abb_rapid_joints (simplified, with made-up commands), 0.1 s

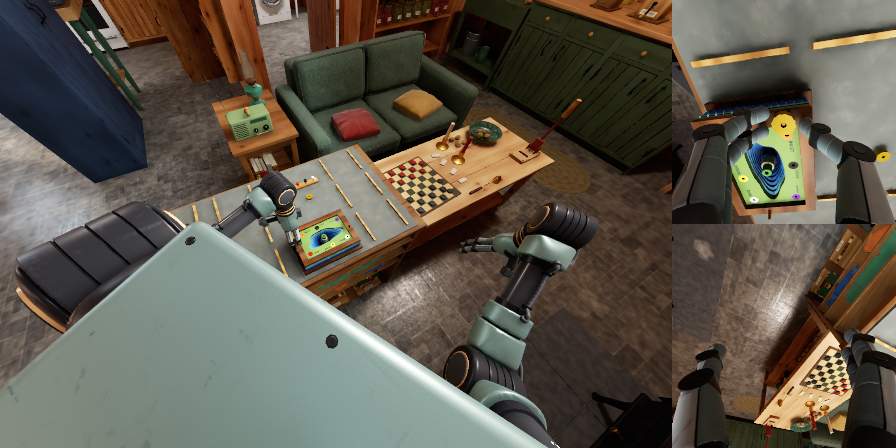R joints 22 -8 98 -8 -111 -91, 544 -195 176, 16 0 -99, 0 100 0, 126, tips 0 -75 146, 12 74 147, -12 74 147. L joints -13 36 117 36 -98 -115, 350 358 87, 0 0 -100, 65 76 0, 32, tips 0 25 146, 12 -24 146, -12 -24 146. Torso joints 780. Base. Head 32 58. Camera 111 38 757, 45 28 -85, 53 -85 0
T_ROB_R: MoveAbsJ [22.1,-7.8,98.1,-8.0,-111.1,-91.1], v10, fine, tool0;
T_ROB_R: g_MoveTo 126.1;
T_ROB_R: Set_thumb [0.0,-74.9,145.6];
T_ROB_R: Set_index [11.5,73.7,146.7];
T_ROB_R: Set_middle [-11.5,73.7,146.7];
T_ROB_L: MoveAbsJ [-13.3,36.0,116.7,35.5,-98.3,-115.3], v10, fine, tool0;
T_ROB_L: g_MoveTo 32.5;
T_ROB_L: Set_thumb [0.0,25.4,145.5];
T_ROB_L: Set_index [11.5,-23.9,146.3];
T_ROB_L: Set_middle [-11.5,-24.5,146.4];
Set_torso [779.8];
Set_base [0.0,0.0,0.0];
Set_head [32.1,58.1];

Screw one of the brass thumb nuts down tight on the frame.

T_ROB_R: Set_index [11.5,73.6,146.8];
T_ROB_R: Set_middle [-11.5,73.6,146.8];
T_ROB_L: MoveAbsJ [-13.4,36.1,116.7,35.6,-98.1,-86.9], v10, fine, tool0;
T_ROB_L: g_MoveTo 32.6;
T_ROB_L: Set_thumb [0.0,25.5,145.5];
T_ROB_L: Set_index [11.5,-23.6,146.3];
T_ROB_L: Set_middle [-11.5,-24.8,146.3];
Set_base [0.0,-0.1,0.0];
